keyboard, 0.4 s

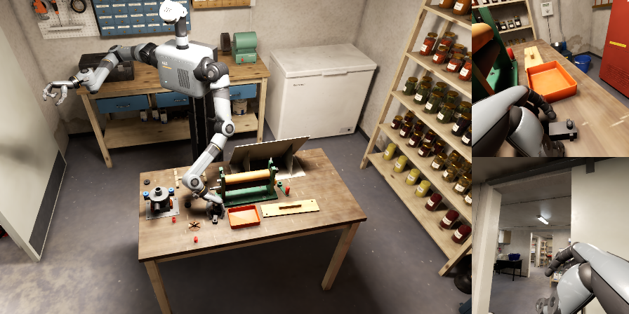R -902 815 1327, -27 57 -78, -80 -58 -15, 23, tips 17 19 124, 26 73 125, 6 44 75, -13 40 66. L -89 1273 978, 5 90 -43, -97 -6 -22, 23, tips 17 -19 124, 26 -73 125, 6 -44 75, -13 -40 66. Base. Camera 1288, 1 66 75, 100 -1 0

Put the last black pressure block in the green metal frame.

R> w1 x1 L> x8 thumb 0 -5 0 index -1 6 0
